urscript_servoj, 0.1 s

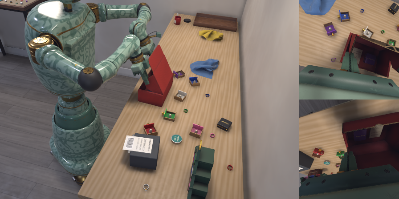R joints 98 29 -84 110 -150 112 44, 521 -88 139, 41 -1 -91, 1 100 0, 2. L joints 100 33 -89 118 95 -108 123, 519 103 142, 52 1 -85, 5 -100 2, 2. Torso joints 290. Base. Camera 765 -1054 854, -17 75 -64, 96 26 4
servoj([1.7024, 0.4997, -1.4691, 1.9253, -2.6204, 1.9542, 0.7725]) # right
rq_move(249) # right
servoj([1.7486, 0.5699, -1.5496, 2.0520, 1.6528, -1.8836, 2.1455]) # left
rq_move(250) # left
set_torso([0.290])
set_base([0.000, 0.000, 0.0000])

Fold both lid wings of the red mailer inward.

servoj([1.7234, 0.5369, -1.5853, 2.0659, -2.7357, 1.8576, 0.9651]) # right
rq_move(255) # right
servoj([1.7025, 0.5781, -1.6131, 2.1687, 1.4397, -1.9165, 2.2803]) # left
rq_move(255) # left
set_torso([0.289])
set_base([0.000, 0.000, -0.0006])
